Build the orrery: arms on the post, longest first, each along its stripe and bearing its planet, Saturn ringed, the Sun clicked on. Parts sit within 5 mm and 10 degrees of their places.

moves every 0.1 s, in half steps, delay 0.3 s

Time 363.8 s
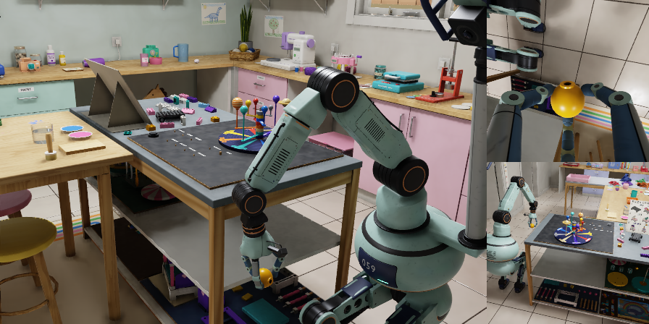C520 R515681527518598507405519476048t500468646i528516646m472516646e555554540

R500484500
hold
R500498500
hold
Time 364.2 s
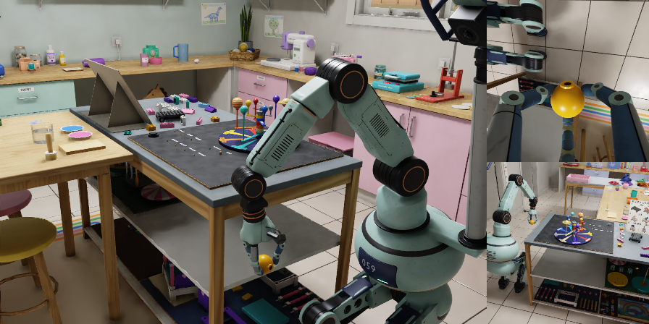C520 R515672527519598508404520482048t500468646i528516646m472516646e560549542

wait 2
R500496500
R500488500e502490502
R500478500e502482502
R500468500e504474502
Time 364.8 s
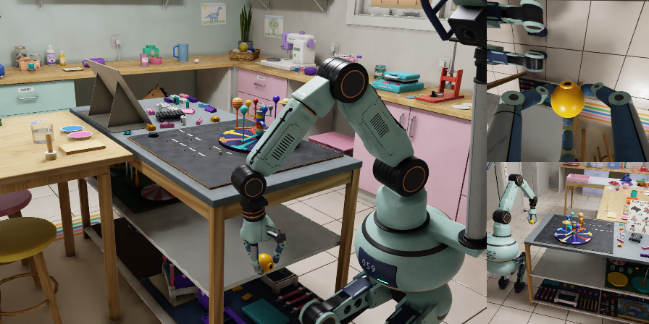C520 R515672527519598508404520482048t500468646i528516646m472516646e561548542

R500460500e506466504
R500450500e508458506
R500442500e510454508
R500448500e508456506
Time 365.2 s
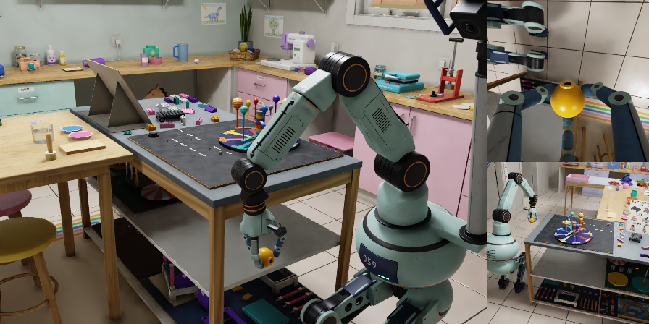C520 R515666527519598508404520482048t500468646i528516646m472516646e562545543

R500458500e502460504
R500458500e502458504
R500456500e502458504
R500460500e500460504
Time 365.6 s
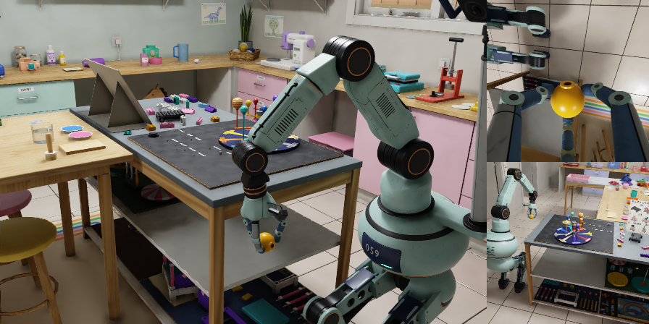C520 R516653527519598508404520482048t500468646i528516646m472516646e563533544

R498458500e500458504
R498458500e500458502
R500458500e500458502
R500456500e502458502
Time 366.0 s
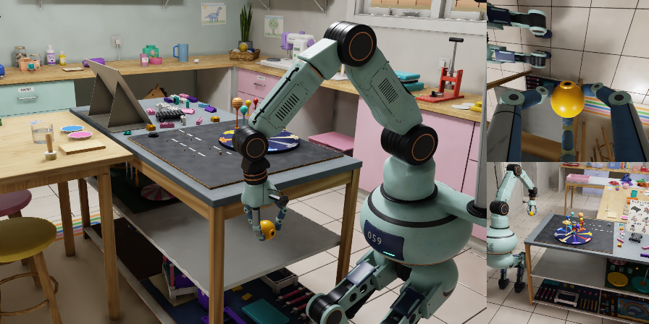C520 R515644527519598508404520482048t500468646i528516646m472516646e564524545

R500458500e500460502
R500460500e500460502
R498460500e500460502
R498462500e498462500
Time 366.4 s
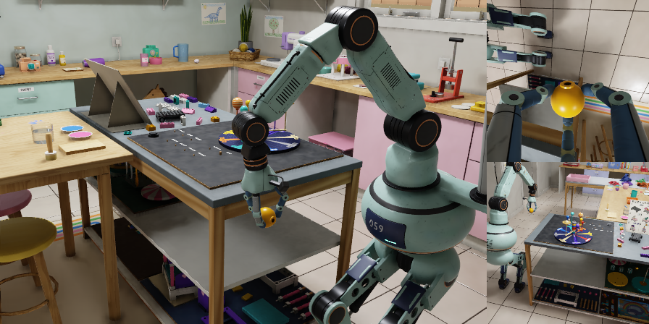C520 R515635527519598508404520482048t500468646i528516646m472516646e564517545

R500460500e500460500
R500458498e500458500
R500458498e500458500
R498460500e500458500
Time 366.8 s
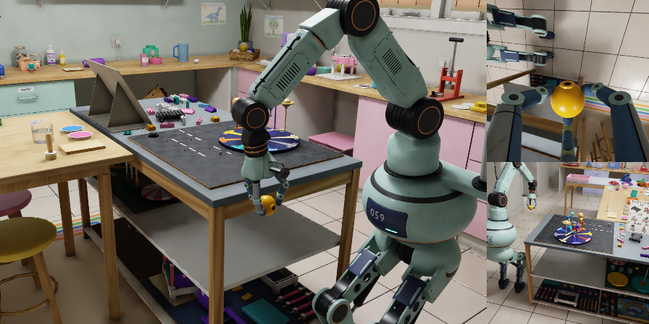C520 R515627527519598508404520482048t500468646i528516646m472516646e563509546

R500458500e500458500
R500458500e500458500
R500460500e498458500
R500466500e494458498
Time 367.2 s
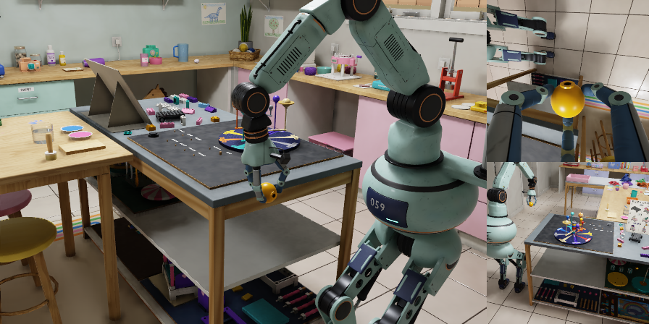C520 R515618527519598508404520482048t500468646i528516646m472516646e563500546

R500476500e490462496
R500486500e492476498
hold
R504498502
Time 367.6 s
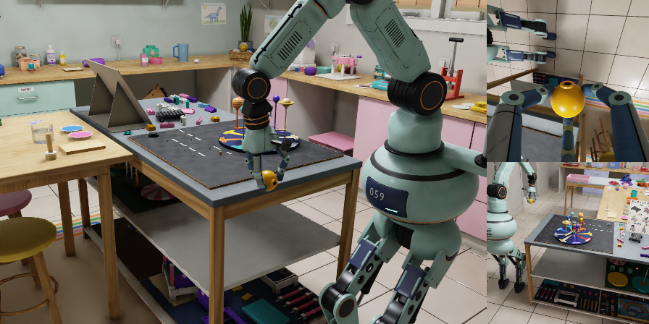C520 R515610527519598508404520482048t500468646i528516646m472516646e563491545

hold
hold
hold
R496494510502504500500
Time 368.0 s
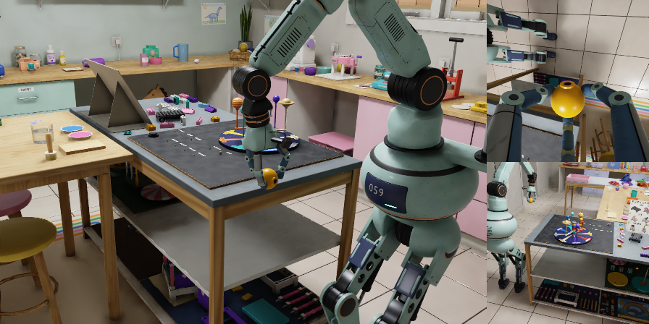C520 R516609527519598508404520482048t500468646i528516646m472516646e562488545

R495490522504510500500
R491492540508516500500
R487498560512522498500
R482502582516528498500m512492495
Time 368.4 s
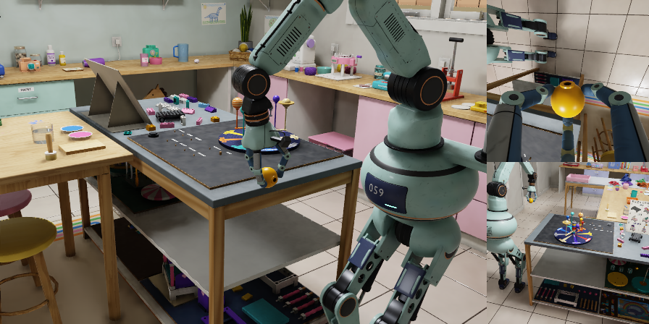C520 R515608529519598509403521485048t500468646i528516646m472516646e562487546

R480506598522536501500
R479510606524538503500
R479512606524538503500
R477514607524538503500
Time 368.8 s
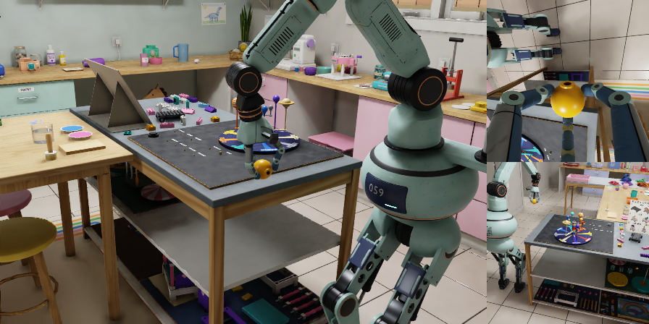C520 R512608543522596514403522504048t500468646i528516646m472516646e560488549

R477516607526538505500
R477516605526536505500
R479516606526536507500
R477518603526534509500
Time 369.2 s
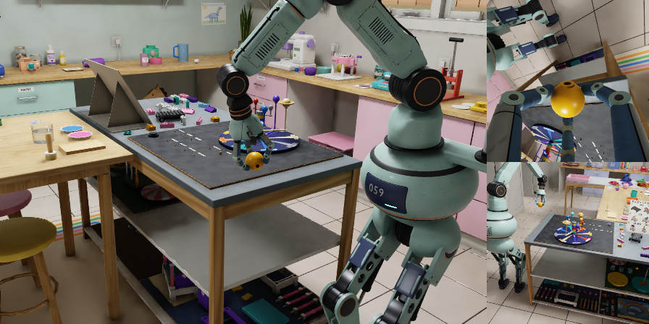C520 R508611567527593524408517536048t500468646i528516646m472516646e554491557

R477520603526534509500
R479520604526534509500
R479522604528532509500
R477524605528532511500
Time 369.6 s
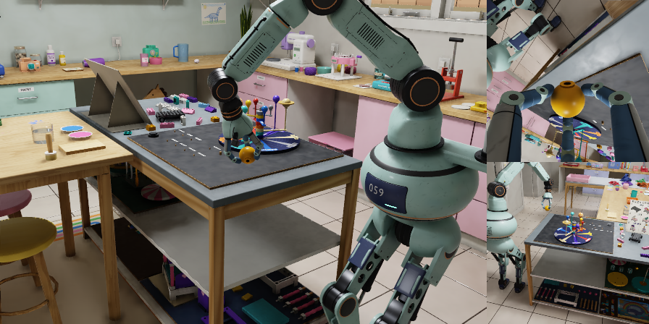C520 R503615590530589533421504562048t500468646i528516646m472516646e547497565

R478524601528532513500
R480524592526528513500
R482526584522524511500
R486524566516516506500
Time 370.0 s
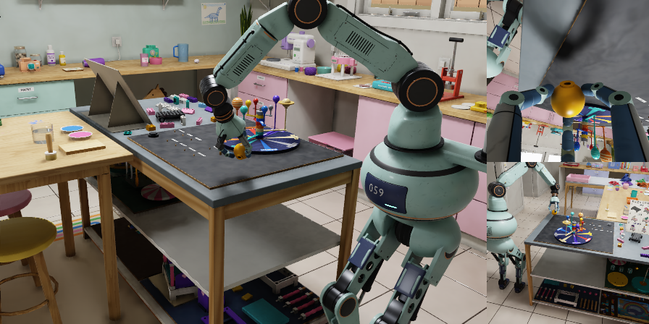C520 R499620613534584541440486579048t500468646i528516646m472516646e540506574

R491520546510508504500
R493514526
R496510510
hold
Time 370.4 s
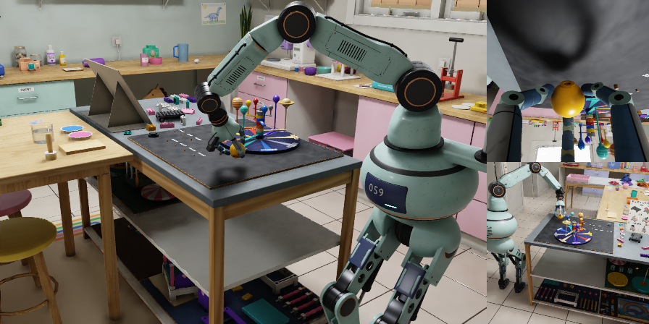C520 R495625631537580548455471584048t500468646i528516646m472516646e535518584

R500502500
hold
hold
hold
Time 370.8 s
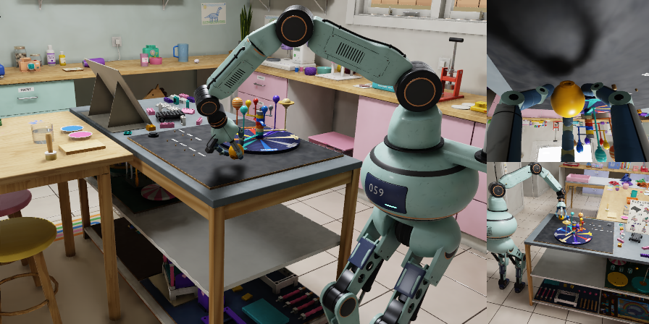C520 R495627633536580548455470584048t500468646i528516646m472516646e534519584

R500506500
R500514500
R500520500
R500522500
R500518500
R500512500
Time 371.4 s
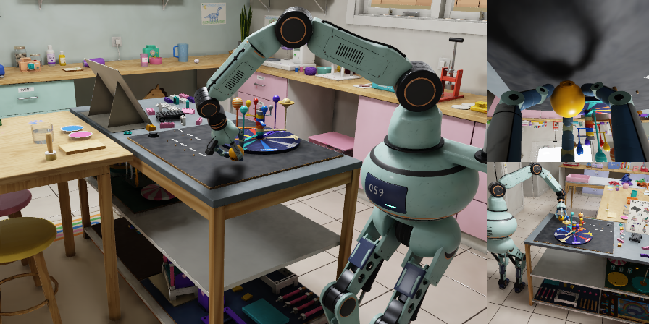C520 R495629633536580548455470584048t500468646i528516646m472516646e534520584

R500508500
R500506500
hold
hold
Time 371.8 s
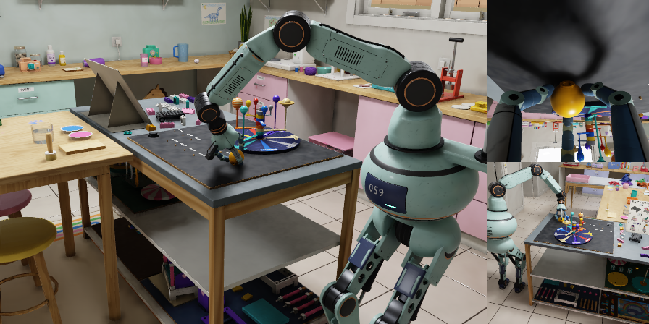C520 R495632633536580548455470584048t500468646i528516646m472516646e533523585

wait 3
Rt500505499i494496499m506496499
Rt500500499i499500500m501500500
Rt500498500i502501500m498501500
Rt500496500i504502500m497502500
Rt500495501i504502500m497502500
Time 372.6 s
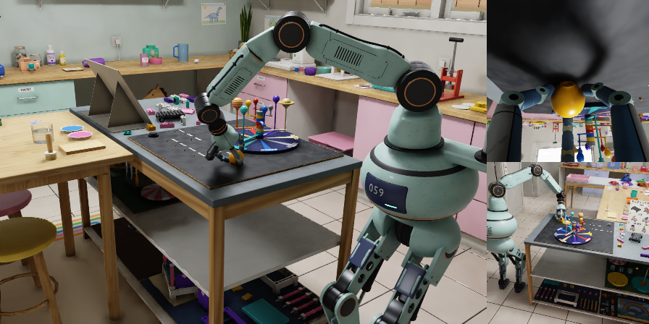C520 R495632633536580548455470584049t500468646i528516647m471516646e533523585

Rt500496500
Ri503502500
hold
Rm499501500
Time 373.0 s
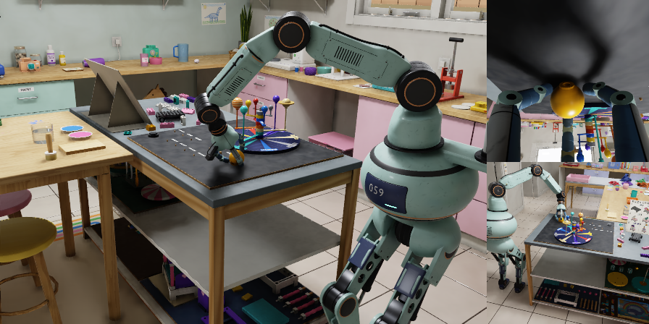C520 R495633633536580548455470584056t500464646i531518647m468518646e533523585

hold
hold
hold
hold
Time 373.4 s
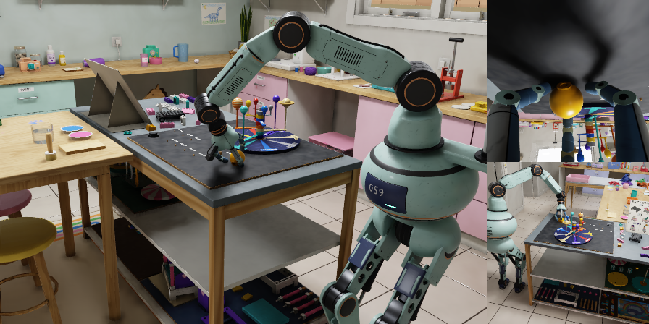C520 R495633633536580548455470584061t500462646i534519647m467519646e533523585

hold
hold
hold
hold
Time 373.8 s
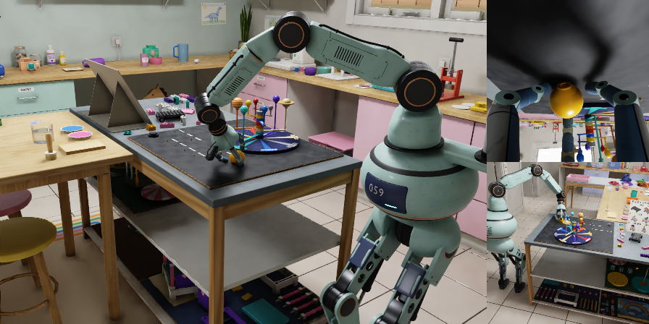C520 R495633633536580548455470584061t500462646i534520647m467519646e533523585

hold
hold
hold
hold
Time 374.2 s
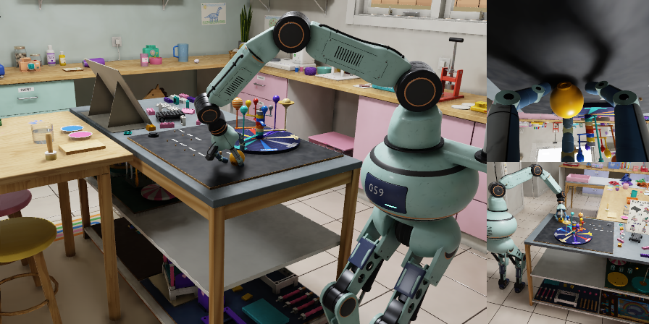C520 R495633633536580548455470584061t500462646i534520647m467519646e533523585

hold
hold
R500498500494500504500t500497501i502501500m497501501
R502496500490498508500
R504494500484498512500t500497500
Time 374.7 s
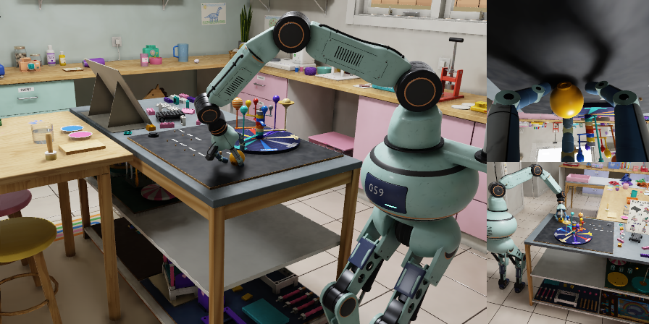C520 R495633633536580548455470584061t500462646i534520647m467519646e533523585

R504492500478496513500m499501500
R506494500472496517500
R506496502470496517500
R504496504470494519500
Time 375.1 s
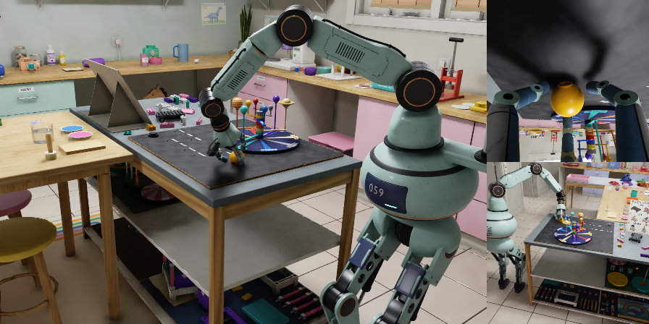C520 R495632632530586541455475586066t500459647i535520647m464520647e535519586

R504496506468494519500
R506498506468496519500
R504500506468496519500
R504500504470494519500
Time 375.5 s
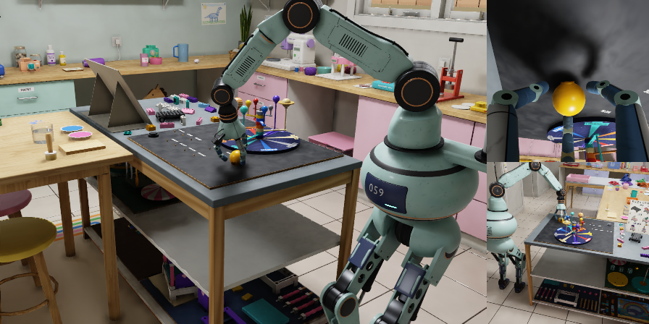C520 R495631632516596522454488588067t500458646i535520647m464521647e540510592

R504502504470494519500
R504502504468496519500
R504504506470496519500
R502504504474496517500
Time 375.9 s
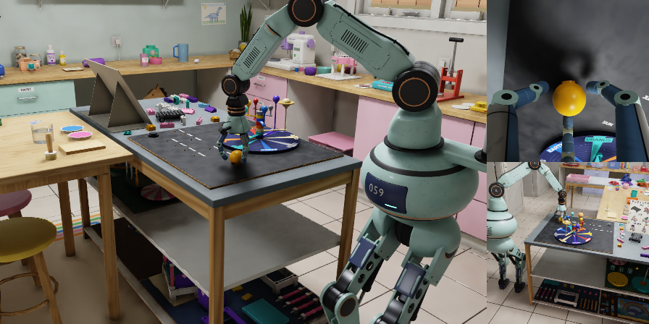C520 R496631633502600499452501588067t500458646i535520647m464521647e545506599

R500504502480496514500
R500502502486496510500
R500502500490498506500
hold
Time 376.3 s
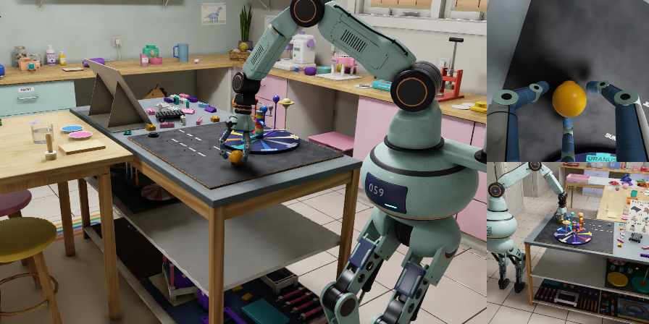C520 R496632633489597479448513585067t500458646i535520647m464521647e548507608

hold
hold
hold
R502500500
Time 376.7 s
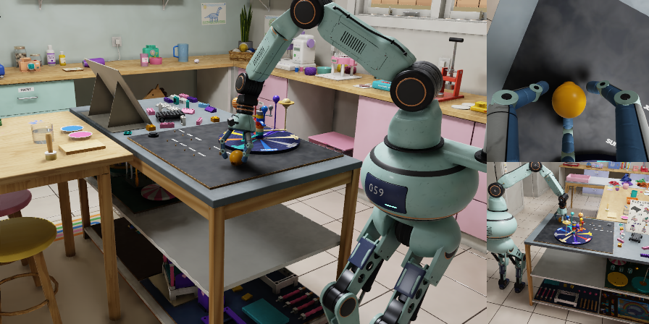C520 R496632633486595473447516583067t500458646i535520647m464521647e549509611

hold
R500500500
hold
Rt500505500i495497500m505497500
R500498502
Rt500505500
R498498502t500505500i495497500m505497500
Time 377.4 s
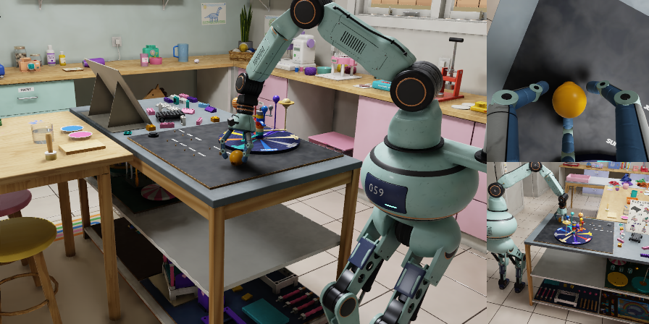C520 R496632633486595473447516583067t500458646i535520647m464521647e549508611

Rt500505500i495497500m505497500
Rt500505500i495497500m505497500
Rt500505500i495497500m505497500
Rt500501500i497498499m503498499
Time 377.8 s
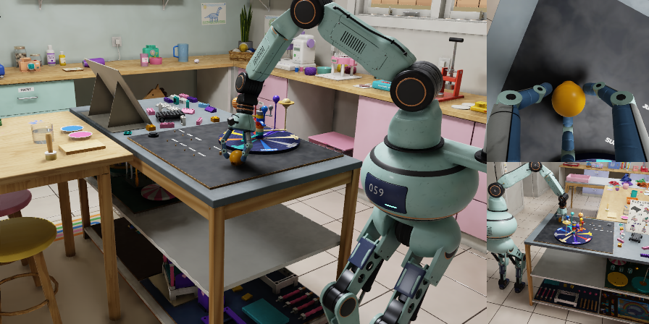C520 R496632634486595473447516583053t500465647i530517647m470517647e549508611

Rt500505498i492496497m507496497
Rt500509497i488493495m512493495
R500500500504500498500t500511497i487493495m514493495
R500496498510500494500t500510497
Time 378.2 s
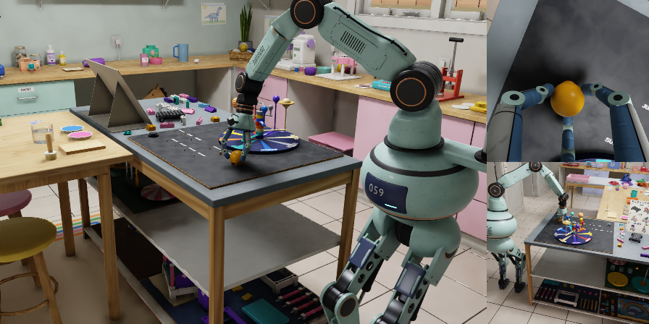C520 R496632634486595473447516583049t500467647i528516647m472516647e549508611

R500492496518500490500
R498490498524500487500
R496492496528500485500
R498496496532498483500
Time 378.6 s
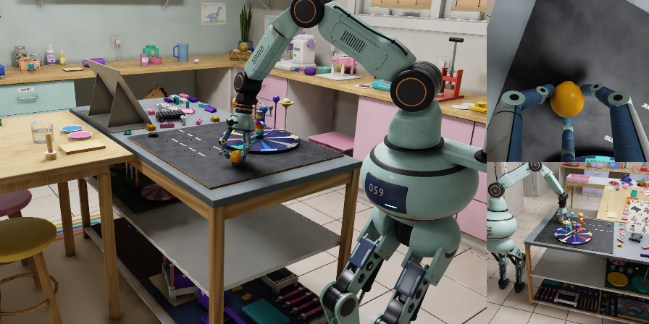C520 R496631634488597478447513584047t500468646i527515646m473516646e549508610

R498498496532498483500
R496498496532500483500
R496500496532500483500
R496502496534500483500
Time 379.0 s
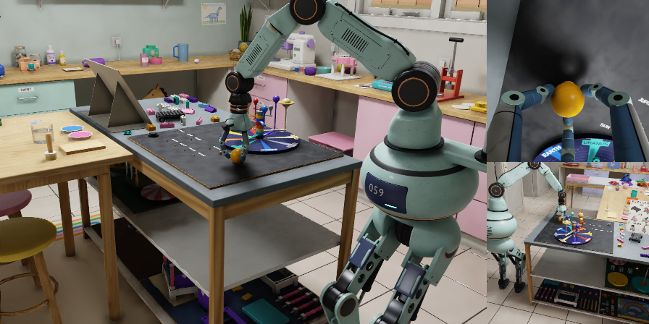C520 R496630633502600502447499585047t500468646i527515646m473516646e546505599

R496502496534500483500
R496502496532500483500
R498502496532500483500
R496502496532500485500
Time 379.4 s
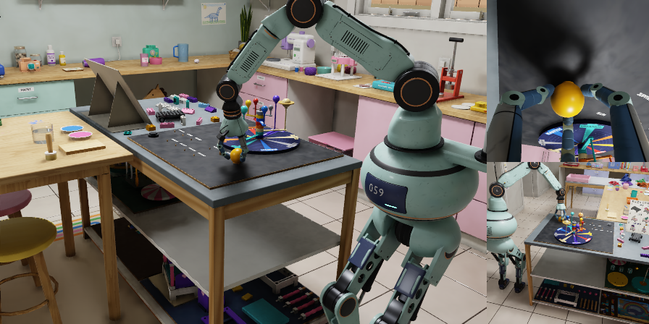C520 R496630633513596523447487584047t500468646i527515646m473516646e543507593

R496502496528500487500
R498502496522500489500
R500504498516500492500
R500502500510500496500
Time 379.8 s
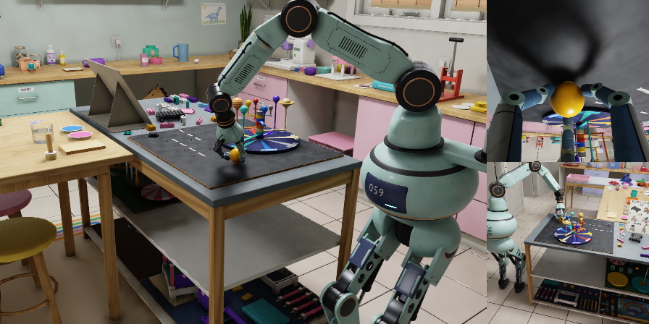C520 R495630633524586545444475579047t500468646i527515646m473516646e538513586

hold
R500500500500500498500
R500502500500500498500
hold
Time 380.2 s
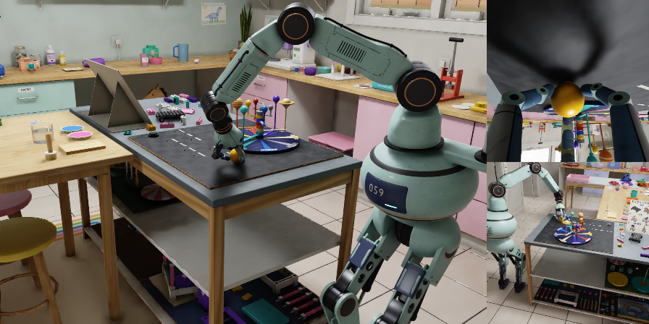C520 R495631633528580553443469576047t500468646i527515646m473516646e535517583

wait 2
R500502500
R500506500
R500508500
R500506500
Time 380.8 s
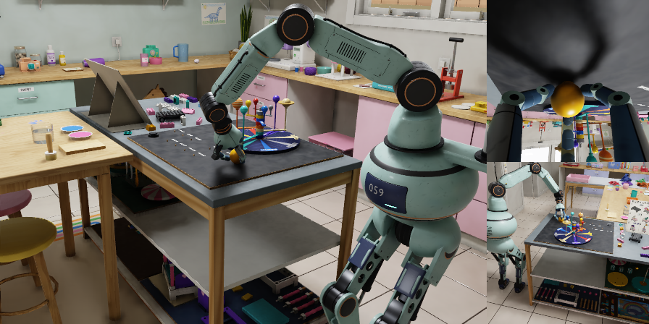C520 R495631633529580553443470576047t500468646i527515646m473516646e535518583

R500504500
hold
hold
Rt500505499i494496498m506496498
